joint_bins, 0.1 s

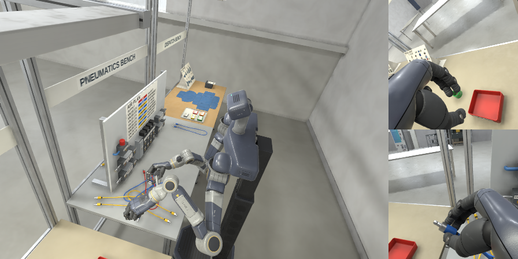R joints -48 29 -11 102 -19 -68 73, 418 229 1142, 19 73 -66, 98 -7 20, 9, tips 15 35 124, 23 60 125, 6 59 125, -10 43 56, -22 42 51. L joints 92 60 -64 123 35 -93 43, 405 452 1154, 17 13 -98, -77 -60 -21, 27, tips 15 -26 124, 23 -68 125, 6 -68 125, -10 -40 66, -22 -39 60. Torso joints 690. Base. Camera 125 981 2047, 12 -82 -55, -96 -24 14

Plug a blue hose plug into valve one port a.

128 129 130 136 128 129 131 0 128 128 128 128 128 128 128 128 128 128 128 128 128 128 128 128 128 128 128 128 128 128 73 128 128 128 128 128 128 128 128 128 128 128 128 128 128 128 128 128 128 128
